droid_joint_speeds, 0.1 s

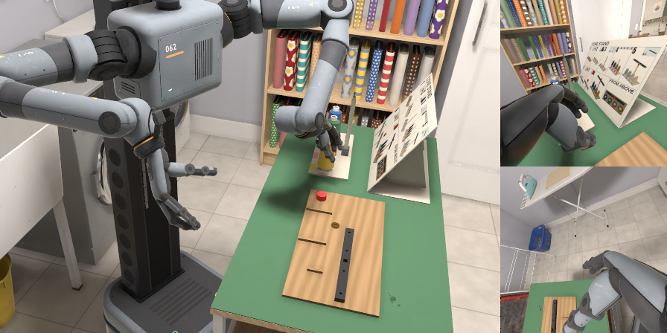R joints -44 84 39 133 -111 49 -40, 456 -287 292, 64 62 -45, 26 -73 -64, 96, tips 17 -13 122, 29 106 123, 6 107 125, -18 107 121. L joints 87 59 -113 115 -121 101 16, 434 296 141, 44 27 -86, 31 -94 -14, 40, tips 17 -19 124, 26 -75 125, 6 -75 125, -13 -40 66. Torso joints 725. Base. Camera 1055 -880 916, -53 66 -54, 76 65 4

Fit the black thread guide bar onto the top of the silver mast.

[0.00, -0.01, 0.01, 0.02, -0.01, 0.01, 0.01, 0.00, 0.000, 0.000, 0.000, 0.000, 0.000, 0.000, 0.000, 0.000, 0.000, 0.000, 0.000, 0.000, 0.07, -0.28, 0.02, -0.22, -0.08, -0.19, -0.66, 0.59, 0.000, 0.000, 0.000, 0.000, 0.000, 0.000, 0.000, 0.000, 0.000, 0.000, 0.000, 0.000, 0.000, 0.000, 0.000, 0.00]
